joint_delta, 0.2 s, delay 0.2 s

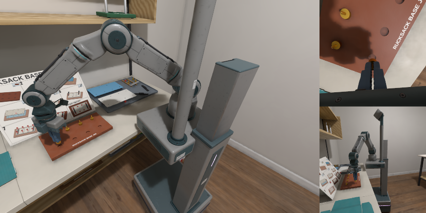R joints -74 50 -2 81 3 49 121, 240 580 71, 0 1 -100, -77 -64 0, 4. Torso joints 552. Base. Camera -375 513 593, 64 -53 -56, -59 -80 8

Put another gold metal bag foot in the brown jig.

R501520500492503493502497 B500500500
